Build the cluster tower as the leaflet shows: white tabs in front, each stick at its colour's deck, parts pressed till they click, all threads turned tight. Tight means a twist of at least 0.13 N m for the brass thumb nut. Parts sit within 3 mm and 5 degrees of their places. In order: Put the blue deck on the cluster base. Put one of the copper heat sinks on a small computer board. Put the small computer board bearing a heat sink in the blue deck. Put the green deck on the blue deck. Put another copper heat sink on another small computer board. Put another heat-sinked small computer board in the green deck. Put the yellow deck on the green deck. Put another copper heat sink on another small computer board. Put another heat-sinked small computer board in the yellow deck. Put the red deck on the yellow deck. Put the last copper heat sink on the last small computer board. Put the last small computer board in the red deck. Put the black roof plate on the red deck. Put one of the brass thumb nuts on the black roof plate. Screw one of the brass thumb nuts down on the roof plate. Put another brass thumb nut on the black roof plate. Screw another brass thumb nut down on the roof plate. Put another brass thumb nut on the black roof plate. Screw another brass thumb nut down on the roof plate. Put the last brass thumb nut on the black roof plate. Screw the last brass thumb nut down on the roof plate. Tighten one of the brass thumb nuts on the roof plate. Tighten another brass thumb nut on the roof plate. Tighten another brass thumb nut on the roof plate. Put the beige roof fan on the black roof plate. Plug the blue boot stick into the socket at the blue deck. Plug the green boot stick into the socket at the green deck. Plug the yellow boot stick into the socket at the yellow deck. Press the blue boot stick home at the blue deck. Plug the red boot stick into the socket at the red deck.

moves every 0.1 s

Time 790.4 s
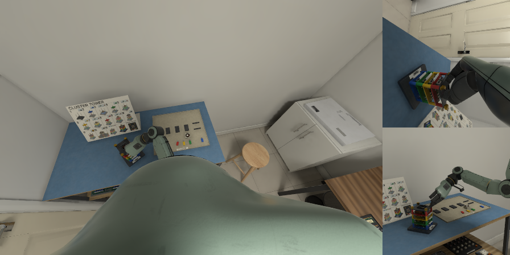C558 R403700333442570542441499420003t518539648i522568650m508553581r487549572e490666260

R498500499501519500500
R499500499501519500500m500500497r500501497
R499500500501519500500
R498501500501518500500
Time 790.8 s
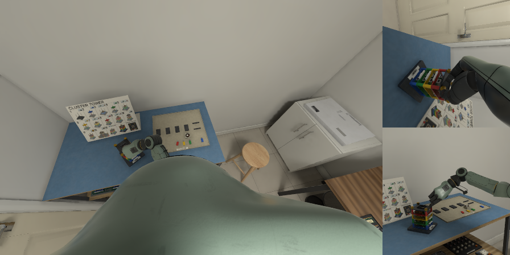C558 R402700332457570556421500439002t518539648i522568650m508553577r487550569e494668250

R497501502501516500500m500501499r500501499
R498501503501510501500
R499500504501504501500
R499500504t506529489
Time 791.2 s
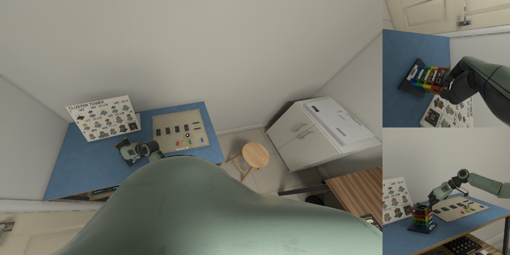C558 R402700332465570562413499452003t518539648i522567649m508554576r487551568e497668246

hold
Rt505522493i504480492
Rt501508498i501493498
Rt499500500i499500500
Rt499499500i499501500
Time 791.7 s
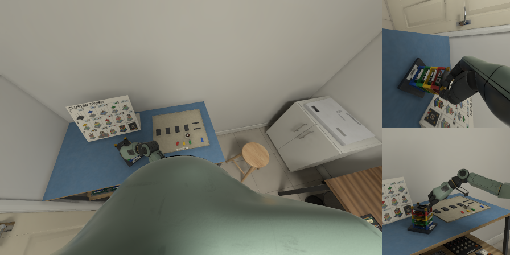C558 R402700332465570563412499452005t519538649i522568650m508554576r487551568e497668245

hold
Rt500500499i500500499
Rt500498499i499502499
Rt500495500i499507500m500499503r500499503
